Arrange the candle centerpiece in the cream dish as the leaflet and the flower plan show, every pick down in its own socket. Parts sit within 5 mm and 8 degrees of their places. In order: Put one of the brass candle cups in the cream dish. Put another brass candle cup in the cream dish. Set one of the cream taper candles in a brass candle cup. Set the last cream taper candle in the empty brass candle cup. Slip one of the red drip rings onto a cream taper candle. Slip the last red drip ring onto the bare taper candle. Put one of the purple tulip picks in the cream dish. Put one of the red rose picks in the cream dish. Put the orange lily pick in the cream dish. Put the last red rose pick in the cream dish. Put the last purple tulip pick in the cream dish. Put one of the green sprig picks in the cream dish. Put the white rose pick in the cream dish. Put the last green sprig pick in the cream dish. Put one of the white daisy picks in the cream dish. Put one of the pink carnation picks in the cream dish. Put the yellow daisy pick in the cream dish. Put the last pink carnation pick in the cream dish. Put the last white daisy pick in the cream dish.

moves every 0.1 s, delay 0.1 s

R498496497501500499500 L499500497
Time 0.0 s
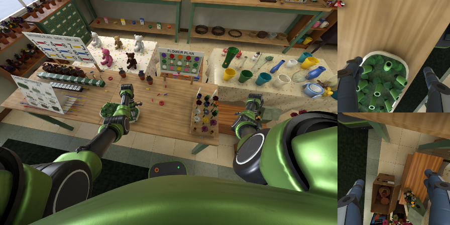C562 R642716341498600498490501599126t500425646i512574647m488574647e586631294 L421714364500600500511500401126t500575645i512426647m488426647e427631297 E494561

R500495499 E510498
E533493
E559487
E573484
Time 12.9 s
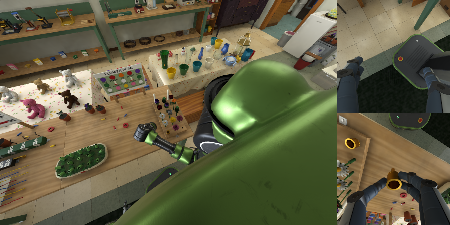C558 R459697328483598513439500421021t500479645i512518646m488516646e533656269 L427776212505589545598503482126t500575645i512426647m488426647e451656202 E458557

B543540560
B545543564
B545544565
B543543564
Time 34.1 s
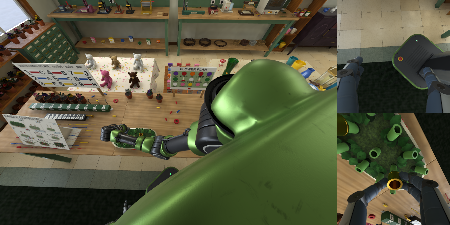C558 R407713332485598510439499420020t500481644i512519646m488518646e487646284 L430776212506589545598503482126t500575645i512426647m488426647e455656202 E458557

hold
hold
hold
hold
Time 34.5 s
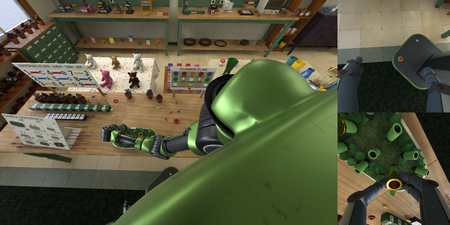C558 R407714332485598510439499420020t500480645i512519645m488517646e487646284 L430776212506589545598503482126t500575645i512426647m488426647e455656202 E458557

Rt500507498i500494498m500494498
Rt500501500i500499500m500499500
Rt500499500i500501500m500501500
Rt500497500i500503500m500503500
Rt500497500i500504500m500504500
R501501499t500495500i500506500m500507500
Rm500507500
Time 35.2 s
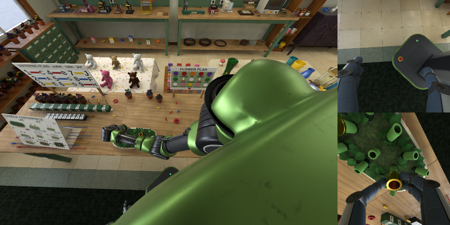C558 R407714332485598510439499420028t500476645i512522646m488520646e487646284 L430776212506589545598503482126t500575645i512426647m488426647e455656202 E458557

Rt500497500
Rt500498500
Ri500501500
R500495498i500501501
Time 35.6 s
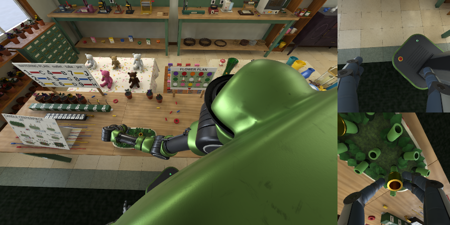C558 R407714332485598510439499420036t500473645i512526646m488526646e487646284 L430776212506589545598503482126t500575645i512426647m488426647e455656202 E458557

R501482499
R509472502500501500500
R523469507500502500500
R539473512500503500500m500500501
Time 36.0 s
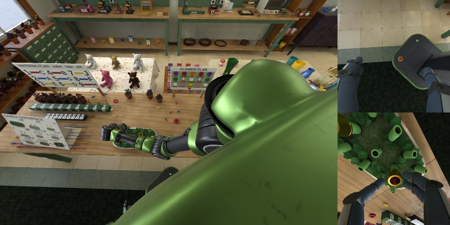C558 R408709332484598510439499421037t500472645i512527647m488527646e489647284 L430776212506589545598503482126t500575645i512426647m488426647e456656202 E458557

R553480517499504499500
R561486520499504499500
R564490521499504499500
R565493521500505499500
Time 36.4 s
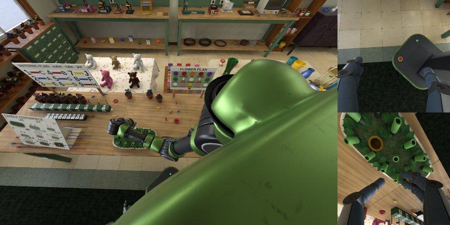C558 R424701338485598510436498423038t500472645i512527647m488527647e501652283 L430776212506589545598503482126t500575645i512426647m488426647e455656202 E458557

R565494521500505499500
R565495521500505498500
R565495522500505499500
R565494522500505499500
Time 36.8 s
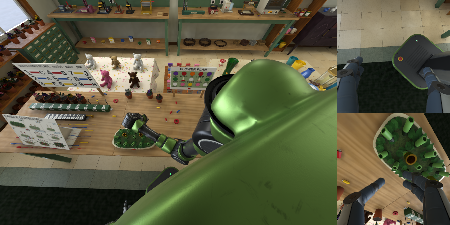C558 R446699346486599510432498427038t500472645i512527647m488527647e515655280 L430776212506589545598503482126t500575645i512426647m488426647e455656202 E458557

R565494522500506499500
R565494521500506498500
R565495521500506498500
R565495521500505498500
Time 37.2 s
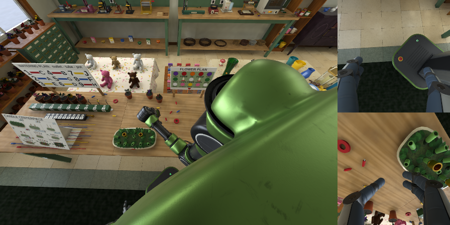C558 R468696354487599510427497431038t500472645i512527647m488527647e525656275 L430776212506589545598503482126t500575645i512426647m488426647e455656202 E458557

R565494521500505499500
R565494521500506499500
R565494522500506498500
R565495522501506498500
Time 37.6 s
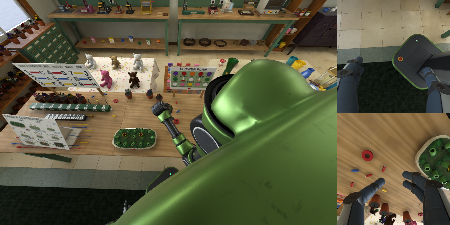C558 R491694362489599510423497436038t500472645i512527647m488527647e529656270 L430776212506589545598503482126t500575645i512426647m488426647e455656202 E458557

R565495522501506498500
R565494522500506499500
R565494522500506499500
R565494523500505498500
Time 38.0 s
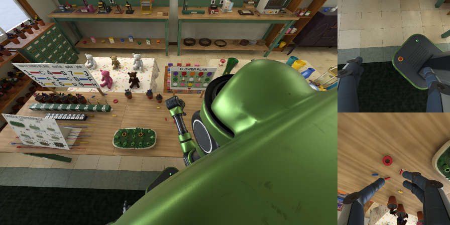C558 R513692370490599510419498441038t500472645i512527647m488527647e528656270 L430776212506589545598503482126t500575645i512426647m488426647e455656202 E458557

R565494522500505498500
R566493523500506498500
R566494522500506499500
R566494523500506498500
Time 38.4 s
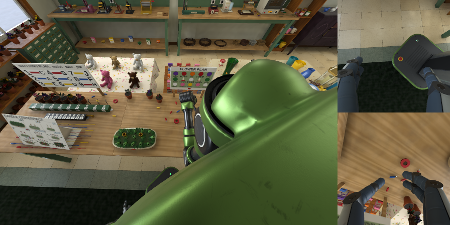C558 R536690378492599510416498447038t500472645i512527647m488527647e528656276 L430776212506589545598503482126t500575645i512426647m488426647e455656202 E458557

R565494522500505498500
R565493522500505498500
R565493522500505499500
R566493522500505499500
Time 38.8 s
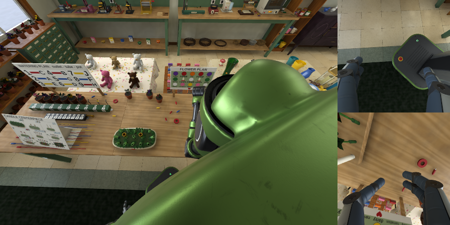C558 R558688386493599509412499452038t500472645i512527647m488527647e530655286 L429776212506589545598503482126t500575645i512426647m488426647e455656202 E458557

R566494522500505499500
R565495522500505499500
R564496521500505499500
R558499519500504498500
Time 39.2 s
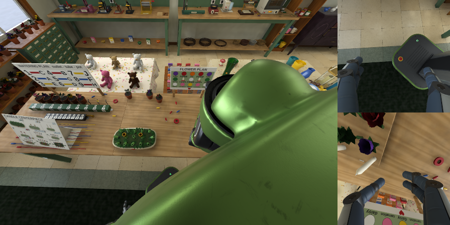C558 R581686394494599509410499457038t500472645i512527647m488527647e538652299 L429776212506589545598503482126t500575645i512426647m488426647e454656202 E458557

R548505515500503498500
R533507510
R517506504
hold
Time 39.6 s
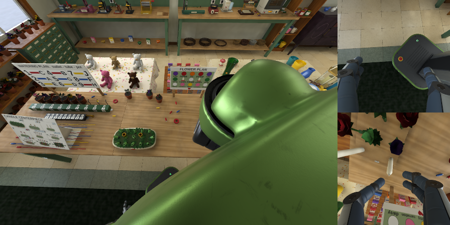C558 R598687400496600509408499461038t500472645i512527647m488527647e546647308 L429776212506589545598503482126t500575645i512426647m488426647e454656202 E458557

hold
hold
R500507498
R500515498
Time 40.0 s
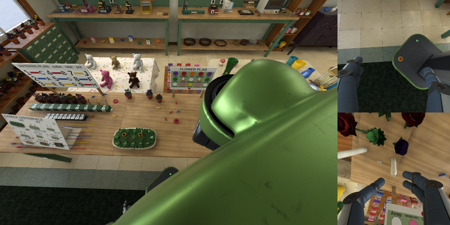C558 R600688400496600509408500461038t500472645i512527647m488527647e547647309 L429776212506589545598503482126t500575645i512426647m488426647e454656202 E458557

R500521498500501501500
R500522498
R500522498
R500522498
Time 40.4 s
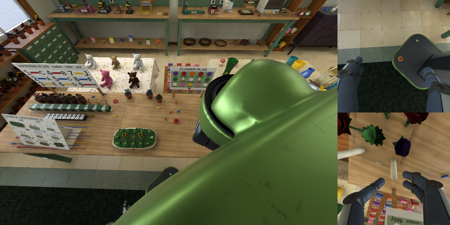C558 R600694401496600509408499462038t500472645i512527647m488527647e546647309 L429776212506589545598503482126t500575645i512426647m488426647e454656202 E458557

R500522498
R500520498
R500514498
hold
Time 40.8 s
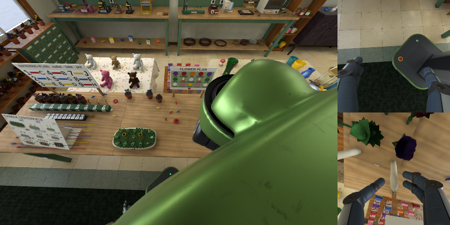C558 R600702401496600509408499462038t500472645i512527647m488527647e546647309 L429776212506589545598503482126t500575645i512426647m488426647e454656202 E458557

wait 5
R500499497
hold
hold
hold
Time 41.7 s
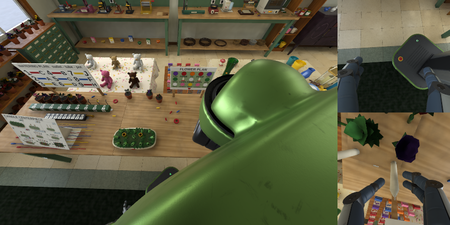C558 R600703400496600509408499462038t500472645i512527647m488527647e546647308 L429776212506589545598503482126t500575645i512426647m488426647e454656202 E458557

Rt500504500i500495500m500495500
Rt500505500m500494500
Ri500495500m500494500
Rt500505500i500495500m500494500
Rt500505500i500495500m500494500
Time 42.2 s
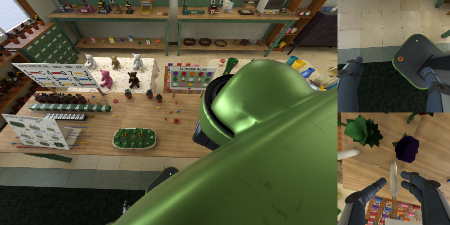C558 R600703400496600509408499462029t500476645i512523647m488522647e546647308 L429776212506589545598503482126t500575645i512426647m488426647e454656202 E458557

Rt500505500i500495500m500494500
Rt500505500i500495500m500494500
Rt500505500i500495500m500494500
Rt500505500i500495500m500494500
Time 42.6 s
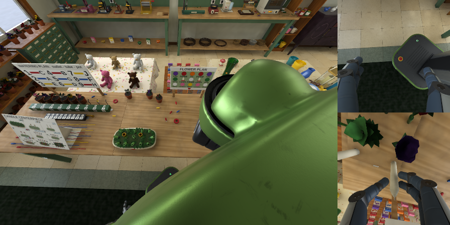C558 R600703400496600509408499462017t500482645i512517647m488515647e546647308 L429776212506589545598503482126t500575645i512426647m488426647e454656202 E458557

Rt500505500i500494500m500494499
Rt500505500i500494500m500494499
Rt500499500i500497500m500499500
Rt500505498i500496498m500495498
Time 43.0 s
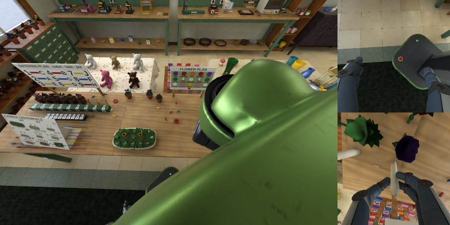C558 R600703400496600509408499462008t500486646i512512647m488510647e546647308 L429776212506589545598503482126t500575645i512426647m488426647e454656202 E458557

Rt500511495i500492496m500491496
R500498498t500516493i500489495m500488495
R500488498t500515493m500489495
R500476498i500489495m500489495
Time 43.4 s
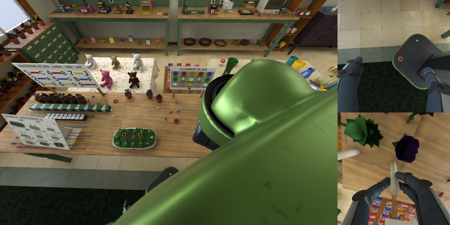C558 R600703400496600509408499462005t500488645i512511647m488508647e546647308 L429776212506589545598503482126t500575645i512426647m488426647e454656202 E458557

R498467497
R493464495501499500500
R479466490501497500500
R463471485500494500500
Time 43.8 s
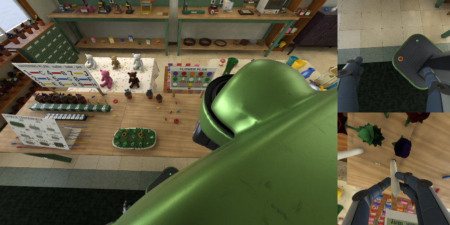C558 R599694400496599509408500462004t500488645i512511646m488508646e546647308 L429776212506589545598503482126t500575645i512426647m488426647e454656202 E458557

R449478480500492500500
R441485477500490500500
R437490475500490500500
R436493475499489501500
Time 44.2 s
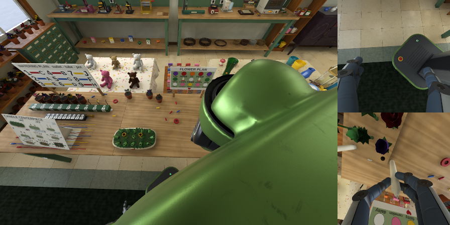C558 R584685395496599510411501454004t500488644i512511646m488508646e539651300 L429776212506589545598503482126t500575645i512426647m488426647e454656202 E458557

R435494475499489501500
R435495475499489501500
R435495475500488501500
R435495474500488501500
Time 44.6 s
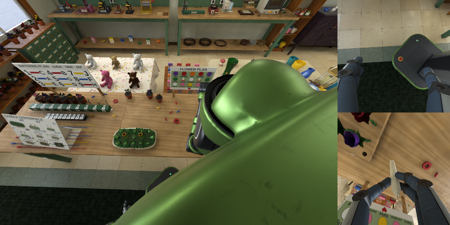C558 R562683387495599508418500443004t500488644i512511646m488508646e532655289 L429776212506589545598503482126t500575645i512426647m488426647e454656202 E458557

R435495474500488500500
R435495474500488500500
R435495475500488501500
R435495475499488501500
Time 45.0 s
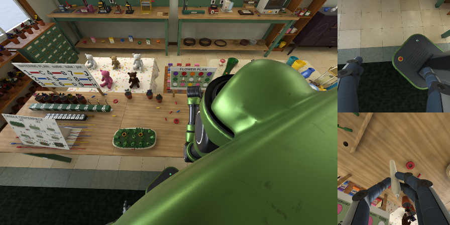C558 R540681379494600508427501432004t500488644i512511646m488508646e528656279 L429776212506589545598503482126t500575645i512426647m488426647e455656202 E458557

R435495475499488501500
R435495475499487501500
R435495475500487501500
R435495475500487501500
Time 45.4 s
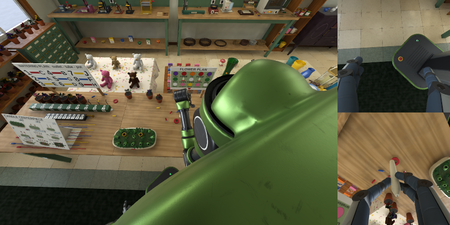C558 R515678370493600506439500421004t500488644i512511646m488508646e528656272 L430776212506589545598503482126t500575645i512426647m488426647e455656202 E458557

R434495475500488501500
R434494475500488501500
R434494475500488501500
R434495475499487501500
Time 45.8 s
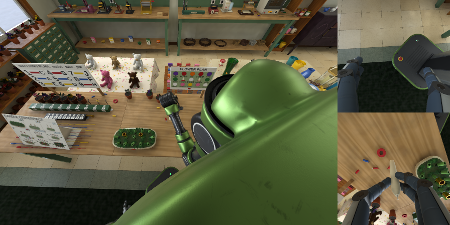C558 R496677363492600505449500414004t500488644i512511646m488508646e528656272 L430776212506589545598503482126t500575645i512426647m488426647e455656202 E458557

R434495475499487501500
R433495475499487501500
R433494475500488500500
R433495475500488500500t500513495i500488495
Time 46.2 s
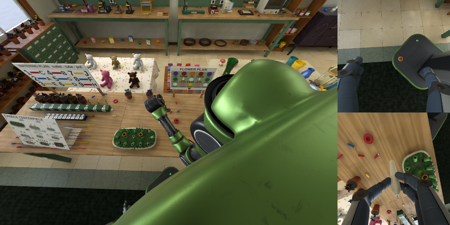C558 R474675355491600504463500407004t500488644i512511646m488508646e524656276 L430776212506589545598503482126t500575645i512426647m488426647e455656202 E458557

R434494475500488501500
R434494475499488501500
R434494475499489501500
R434494475499489500500
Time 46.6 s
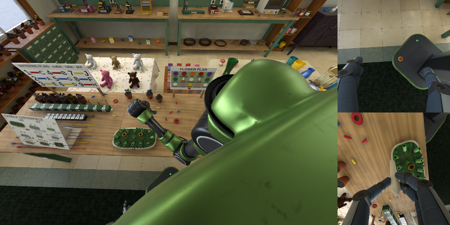C558 R451673347491600502476500403004t500488645i512511646m488508646e516655281 L430776212506589545598503482126t500575645i512426647m488426647e455656202 E458557

R435495474500489500500
R435495474500489501500
R436496475500490501500
R439497476500491501500
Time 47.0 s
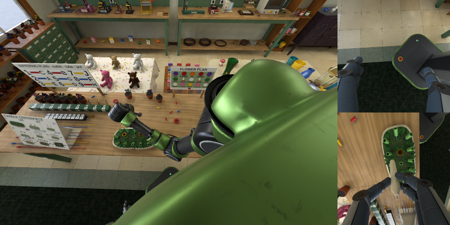C558 R429671339491600501489500401004t500488645i512511646m488508646e502652284 L430776212506589545598503482126t500575645i512426647m488426647e455656202 E458557

R448500479500492501500
R459503483500494501500
R475504489
hold
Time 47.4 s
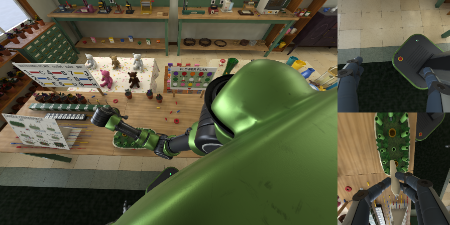C558 R409671332490600500499500400004t500488645i512511646m488508646e490647285 L430776212506589545598503482126t500575645i512426647m488426647e456656202 E458557

hold
hold
hold
hold
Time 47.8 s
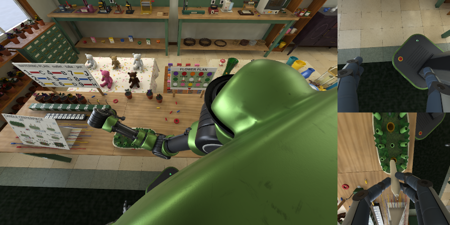C558 R407671332490599500500500400004t500488645i512511646m488508646e489647285 L430776212506589545598503482126t500575645i512426647m488426647e456656202 E458557

hold
R499501498
hold
R500501498
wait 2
R500501499499499499500
R499502499498499499500
